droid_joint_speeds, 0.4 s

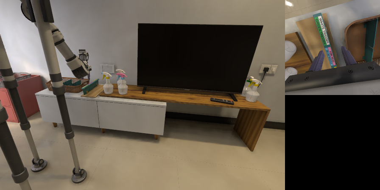R joints 56 26 -83 105 28 -106 29, 665 71 547, 1 1 -100, -9 100 1, 52. Torso joints 536. Base. Camera -436 -726 905, 90 21 -38, 23 -97 3

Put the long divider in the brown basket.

[0.18, -0.02, -0.08, 0.06, -0.04, -0.02, -0.11, 0.52, 0.000, 0.000, 0.000, 0.000]
